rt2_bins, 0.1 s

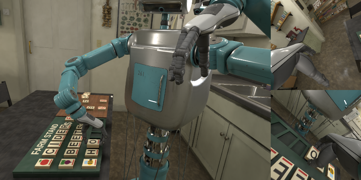R 362 -71 806, 0 0 -100, -80 60 0, 46, tips 15 16 124, 21 77 125, 4 77 125. L 387 339 1183, 0 0 -100, -100 0 0, 96, tips 15 12 123, 21 -106 124, 4 -106 125. Base. Camera 709 509 1234, -68 -69 -27, -73 68 9

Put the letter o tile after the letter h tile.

0 128 128 125 128 128 128 174 128 128 128 128 128 128 128 128 128 128 128 128 128 128 128 0 128 128 128 128 128 128 128 128 128 128 128 128
